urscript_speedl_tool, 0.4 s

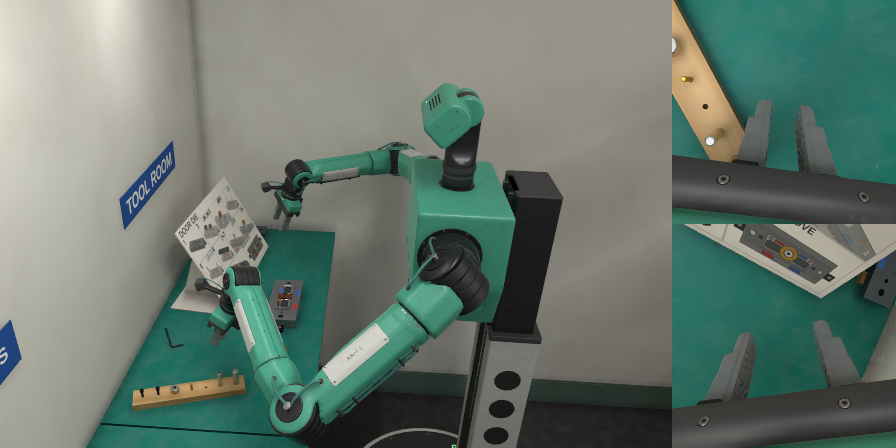R -164 918 1756, -31 93 19, -44 -32 84, 48. L -275 963 1199, -36 92 14, 37 0 93, 21. Base. Camera 1071, 1 46 89, 100 -3 0

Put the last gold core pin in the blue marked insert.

speedl(in_tool([0.000, 0.000, 0.000, 0.00, 0.00, 0.00]), a=5) # right
rq_move(143) # right
speedl(in_tool([0.013, -0.203, 0.045, 0.14, 0.03, -0.33]), a=5) # left
rq_move(207) # left
set_base([0.000, 0.000, 0.000])
